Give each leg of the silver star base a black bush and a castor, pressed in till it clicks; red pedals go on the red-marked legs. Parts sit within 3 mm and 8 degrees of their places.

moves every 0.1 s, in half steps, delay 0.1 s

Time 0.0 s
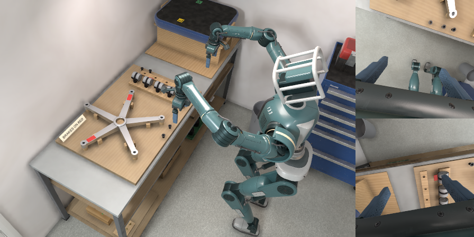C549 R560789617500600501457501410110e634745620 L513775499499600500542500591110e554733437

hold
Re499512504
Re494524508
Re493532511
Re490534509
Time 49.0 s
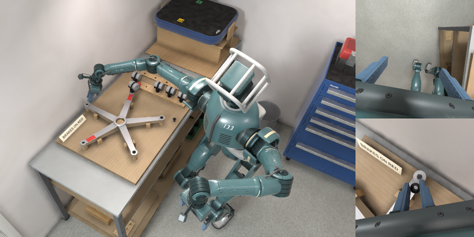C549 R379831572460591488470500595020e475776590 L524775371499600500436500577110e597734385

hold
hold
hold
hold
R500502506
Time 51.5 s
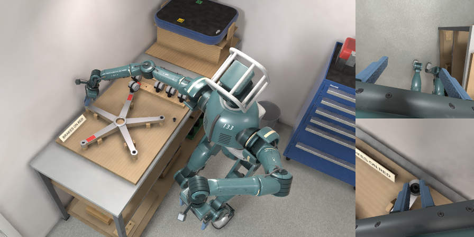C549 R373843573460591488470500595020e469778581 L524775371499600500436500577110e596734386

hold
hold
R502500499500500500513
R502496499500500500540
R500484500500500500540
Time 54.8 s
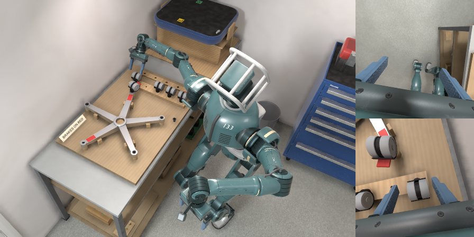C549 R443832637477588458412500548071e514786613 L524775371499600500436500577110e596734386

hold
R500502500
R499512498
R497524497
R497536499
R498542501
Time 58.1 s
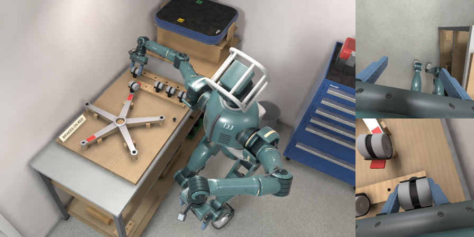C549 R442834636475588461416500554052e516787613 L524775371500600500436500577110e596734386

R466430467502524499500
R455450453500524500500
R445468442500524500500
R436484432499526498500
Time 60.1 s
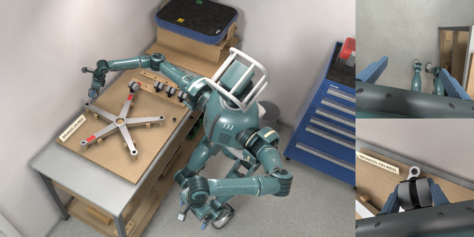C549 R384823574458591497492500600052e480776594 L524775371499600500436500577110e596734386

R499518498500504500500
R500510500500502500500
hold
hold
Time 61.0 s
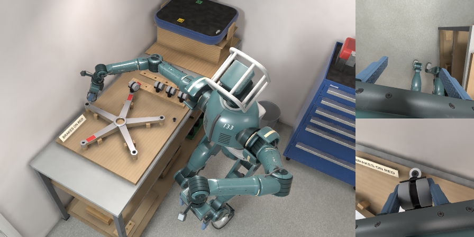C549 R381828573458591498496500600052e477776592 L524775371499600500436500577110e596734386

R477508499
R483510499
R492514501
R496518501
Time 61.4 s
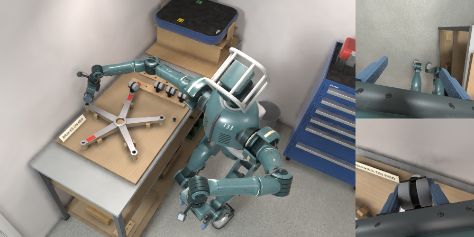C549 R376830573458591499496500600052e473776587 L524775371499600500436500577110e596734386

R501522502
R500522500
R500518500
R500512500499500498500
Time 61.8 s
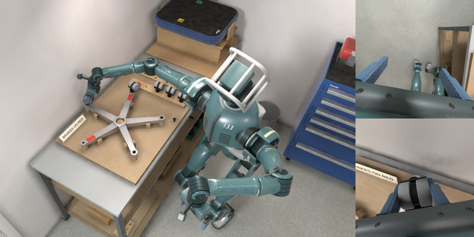C549 R376834573457590499496499600052e473777587 L524775371499600500436500577110e596734386

R502506499
R502502499
hold
R500500500
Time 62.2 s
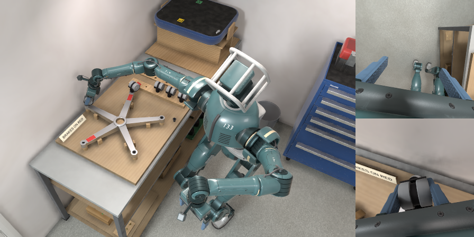C549 R376836573458591499496500600052e472778586 L524775371499600500436500577110e596734386

hold
hold
R502506499501500502500
R501512497
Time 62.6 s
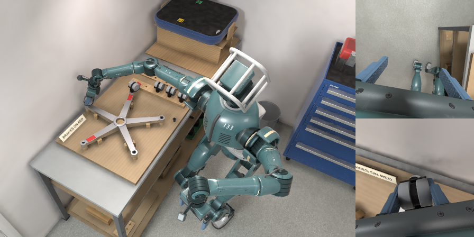C549 R376836573458591499496500600052e472778586 L524775371499600500436500577110e596734386

R499518498503500503500
R499518498503500503500
R500522500503500503500
R498528501501500502500
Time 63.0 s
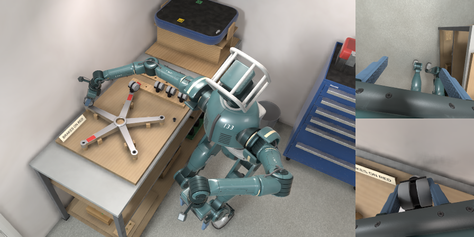C549 R376838573455589500496498600052e473778587 L524775371499600500436500577110e596734386

R496532501496500499500
R494536502491498497500
R494536502490498495500
hold
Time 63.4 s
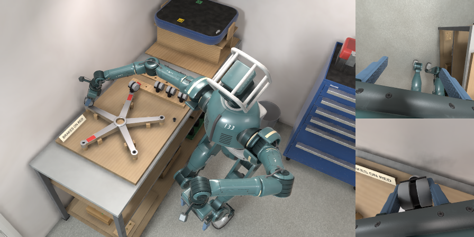C549 R376838573454589499497500600052e473778587 L525775371499600500436499577110e597734385

hold
R496526499495498497500
R498516501496498495500
R500508500498498494500
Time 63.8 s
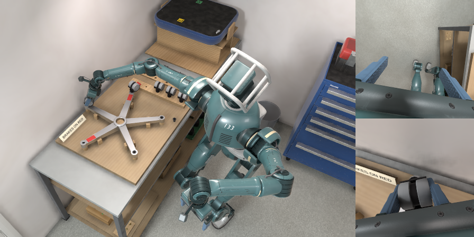C549 R376838573455589498497500600052e473778586 L524775371499600500436500577110e596734385

R500500500500498494500
R500494500
R500490500500498494500
hold
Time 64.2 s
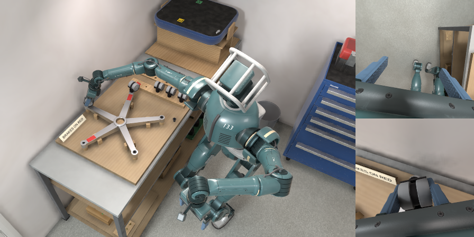C549 R375838573456590498496500600052e473778587 L524775371500600500436500577110e596734386

R503490501
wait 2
R503492501
R503496501
hold
R503498501499500496517
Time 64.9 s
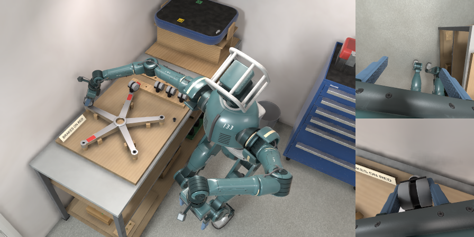C549 R375838573457590499496500600052e473778586 L524775371500600500436500577110e596734386

hold
hold
hold
R501500497
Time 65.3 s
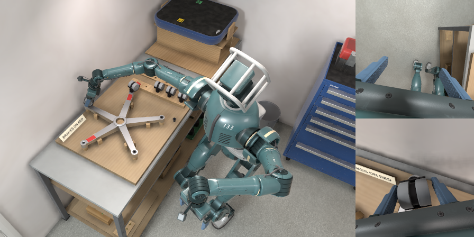C549 R375838573457590498496500600069e472778586 L524775371499600500436500577110e596734386

R501490497
R500478500
R501462502
R501454502
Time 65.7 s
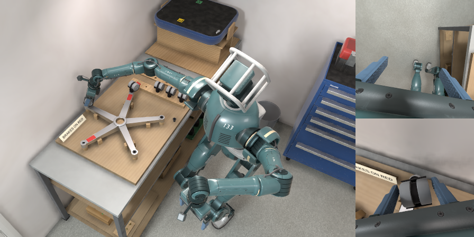C549 R376836573458591498496500600069e472778586 L524775371499600500436500577110e596734386

R500450500
R500452500
R500460500
R500466500
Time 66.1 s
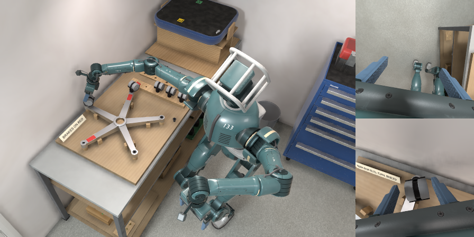C549 R376826573458591498496500600069e473776587 L524775371499600500436500577110e596734386

R500476500
R500484500
hold
hold
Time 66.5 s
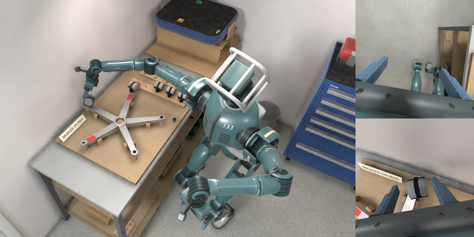C549 R376820573458591498496500600069e473775586 L524775371499600500436500577110e596734386

hold
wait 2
B502502496
B505506488
B508510479
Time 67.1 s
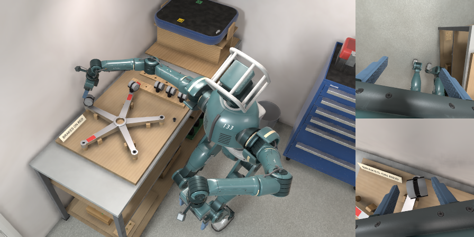C549 R376820574458591498497500600069e473775586 L523775371499600500437500577110e596734385

B512514472
B516518464
B519522456
B522526449
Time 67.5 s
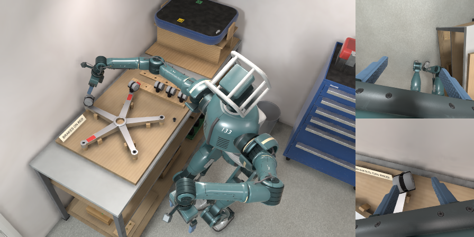C549 R383820584458591502506500600069e479775587 L511775368499600500444500583110e587734377

B525528443
B528531438
B530533433
B531534429
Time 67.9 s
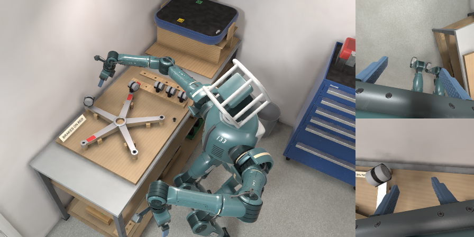C549 R399820600459591509523500597069e494775587 L488775366499600500459500591110e565734362

B532535426
B534536425
B535537424
B534537424
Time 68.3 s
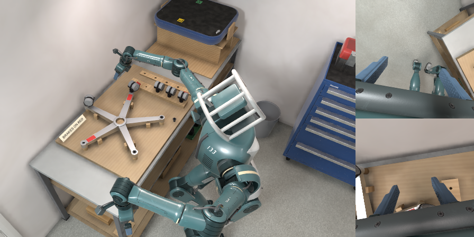C549 R422820616462591518543500590069e512775583 L459775368499600500480500598110e534734349

B533537424
B533536426
B532535429
B530533433
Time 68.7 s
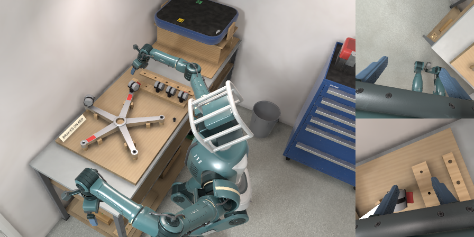C549 R449820627467591526562500578069e530775575 L430775377499600500501500600110e499734341

B527530437
B525527443
B522525449
B519522456
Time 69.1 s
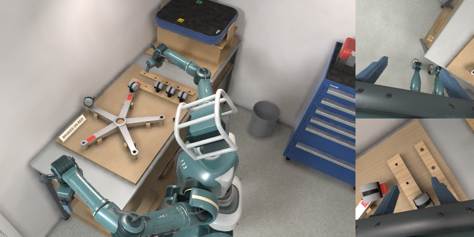C549 R472820632472591531575500566069e543775566 L409775389500600500519500598110e469734342

B516519463
B513515471
B509510479
B505506488
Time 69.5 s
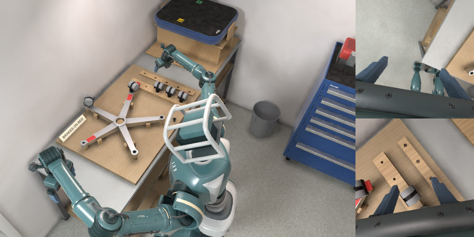C549 R485820632475591534581500558069e549775559 L398775398500600500529500596110e451734345

hold
hold
hold
hold
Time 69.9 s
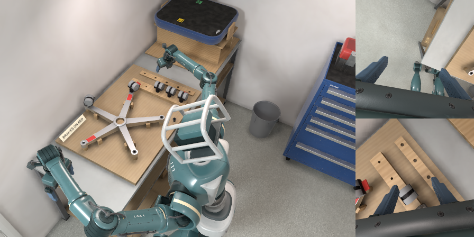C549 R487820632476591534582500557069e551775558 L397775399499600500530500595110e448734345

hold
R499500496499494498500
R496500495497488499500
R495500491495482497500
R494500489494478496500
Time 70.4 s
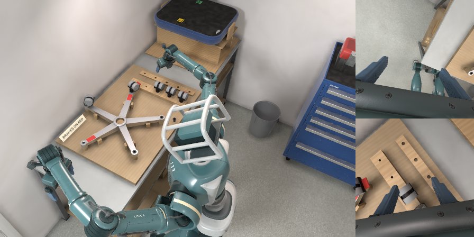C549 R487820632475591533580500560069e550775558 L397775399499600500530500595110e448734345

R491500486494472494500
R493502483494468494500
R492502482493464492500
R492502482493462492500
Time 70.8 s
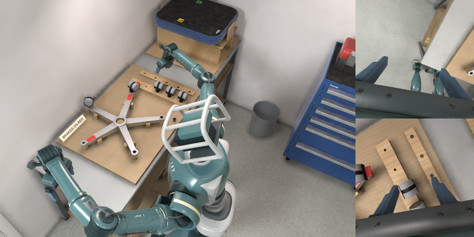C549 R485820629474594523567500575069e547775558 L397775399499600500530500595110e448734345

R493500483495462491500
R493500483495464491500
R493500483494464489500
R492502482496464489500
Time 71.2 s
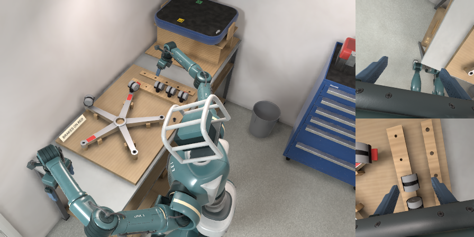C549 R484820625475596512544500590069e542775558 L397775399499600500530500595110e448734345

R494502481496462489500
R497502484499462490500
R495504485499462490500
R495504485498464488500
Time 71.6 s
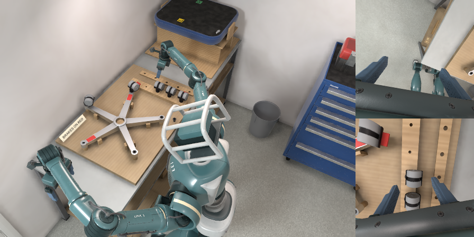C549 R483821622481598504518500598069e535774558 L397775399499600500530500595110e448734345

R495506485500464487500
R496508487501464489500
R496510489501464489500
R497512490503464489500
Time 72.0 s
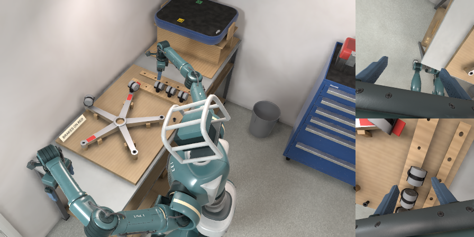C549 R482822618489599499491500600069e529773557 L397775399499600500530500595110e448734345

R497512490503462489500
R499514492503462489500
R500514494505464490500
R499514496505464490500
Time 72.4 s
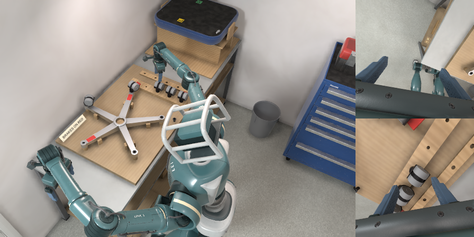C549 R481824617497600499465500594069e526774556 L397775399499600500531500595110e448734345

R499514498505464490500
R499516498506462492500
R502516499508462491500
R502516499508464491500
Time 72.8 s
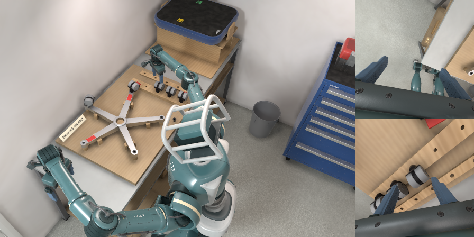C549 R481827616504600503441500581069e526775556 L397775399499600500530500595110e448734345

R500514500508466493500
R501514502508468493500
R501512502507472496500
R501510502505476496500
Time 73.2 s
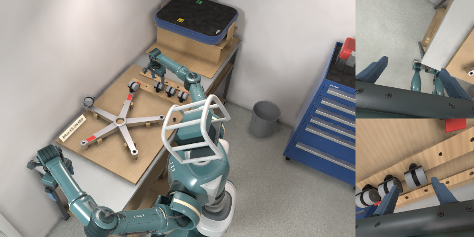C549 R481831616509599510422500563069e529776557 L397775399499600500531500595110e448734345

R501508502505482496500
R498506501504486499500
R500504500504490499500
R501502502502492499500
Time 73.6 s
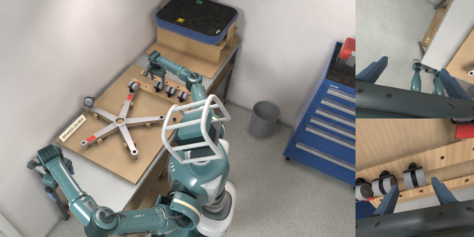C549 R481832616509598515414500551069e531777557 L397775399499600500530500595110e448734345

hold
hold
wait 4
R498500501
hold
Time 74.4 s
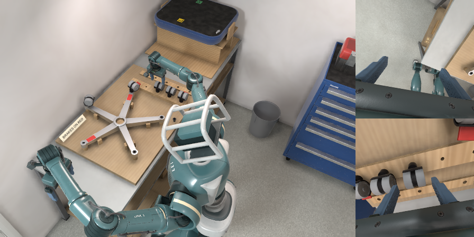C549 R481833616509598516412500548069e532777557 L397775399499600500530500595110e448734345

hold
hold
R506510506
R512520511
R509534510
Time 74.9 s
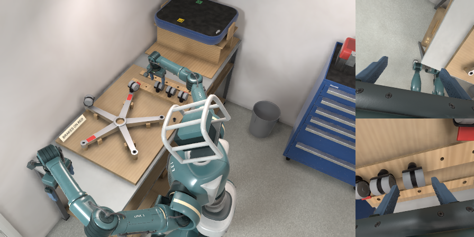C549 R481833617509598516412500548069e532777557 L397775399499600500530500595110e448734345

R504542505
R500544500
R500540500
R500534500
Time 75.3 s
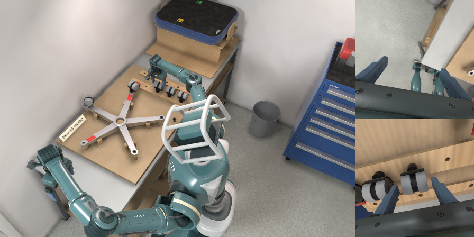C549 R482841618509598516412500548069e531780557 L397775399499600500531500595110e448734345

R499528498
R499520498
R500512500
R500506500
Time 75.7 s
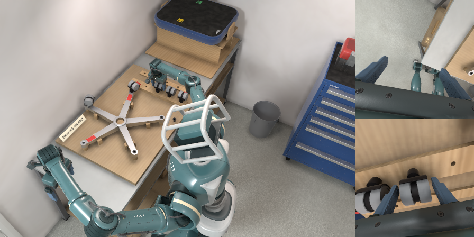C549 R482847618509598516412500548069e530782557 L397775399499600500530500595110e448734345

hold
hold
R500500500502500499460
R501500502502500499460
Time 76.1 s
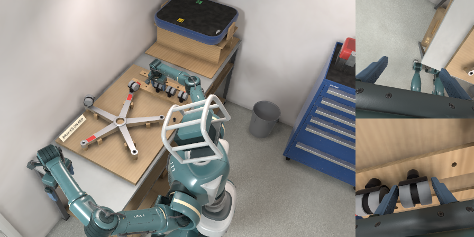C549 R482848618509598516412500548069e530782557 L397775399499600500530500595110e448734345

R501500502500500500460
R500500500498500501460
R500500500500500500490
R500500500500500500490
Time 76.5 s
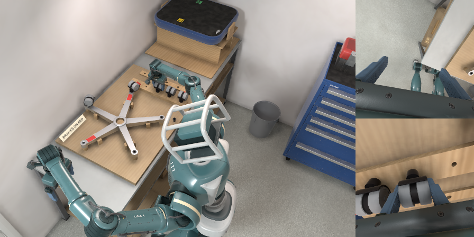C549 R482848618509598517412500548053e530782557 L397775399499600500530500595110e448734345

R500500500498500501490
hold
hold
hold
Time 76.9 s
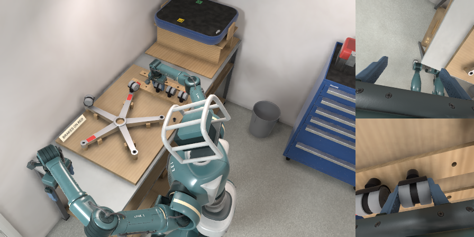C549 R482848618509598517412500548052e530782557 L397775399499600500531500595110e448734345

hold
R500484500
R499468498
R499448496500500500500
R498436492
R496432480e521470506
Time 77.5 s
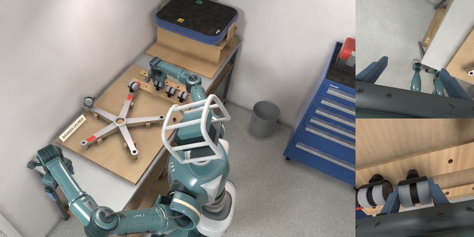C549 R482842618509598517412500548052e531780557 L397775399499600500531500595110e448734345

R495440464
R488454439
R485468421501500497500
R480482406
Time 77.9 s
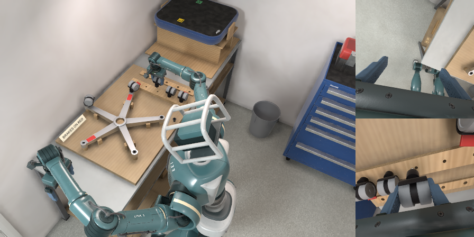C549 R481830610509598517412500548052e537775558 L397775399499600500531500595110e448734345

R477492398
R478498394500500500500
R480502393
R478502394499500498500
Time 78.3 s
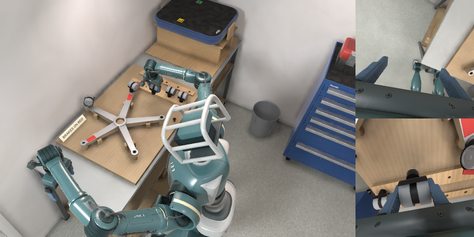C549 R477828590510598518412500548052e543775558 L397775399499600500530500595110e448734345

R478500394499500498500
R476500392
R477500392e473494500 Le500500500
R478502394499500498500
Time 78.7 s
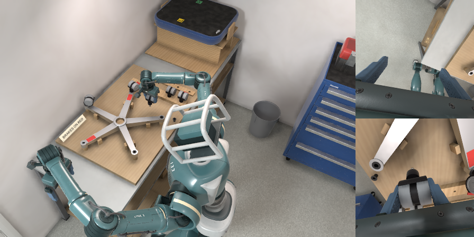C549 R472828567510598519412500548052e542775558 L397775399499600500530500595110e448734345

R479500395
R479500395502500499500
R476500394
R478500394
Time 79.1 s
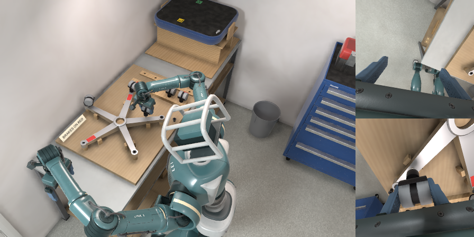C549 R468828545510597520412500548052e533775557 L397775399499600500530500595110e448734345

R478498394499498498500e432494484
R479498395e423492477
R477500398
R479500402502500499500
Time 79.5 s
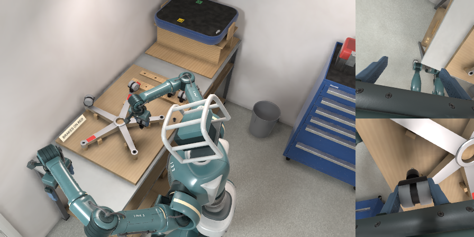C549 R463828523511597520412500547052e519774554 L397775399499600500530500595110e448734345

R481498409
R484500419e436492466
R486500431e448480469
R487500445e457476470
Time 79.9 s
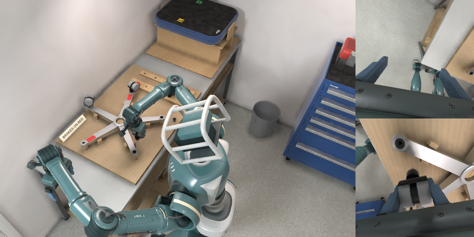C549 R459828504511597521412500547052e503774547 L397775399499600500531500595110e448734345

R490500457e467492477
R495498470e478500484
R498498480e486500490
hold
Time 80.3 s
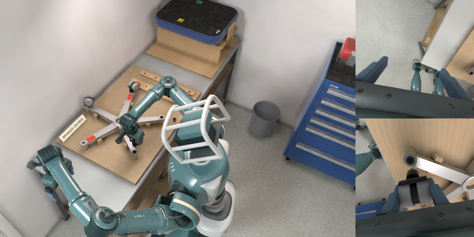C549 R457828494511597521412500547052e496771542 L397775399499600500531500595110e448734345

hold
hold
R496506495
R494512489
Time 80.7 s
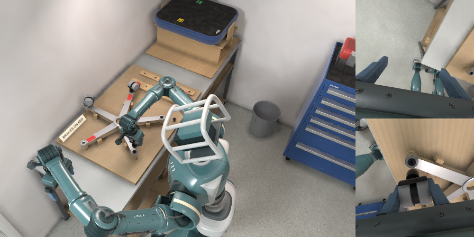C549 R457828493511597521412500547052e495771541 L397775399499600500531500595110e448734345

R495520491501500497500
R497522497
R500524500500500500500
R500524500
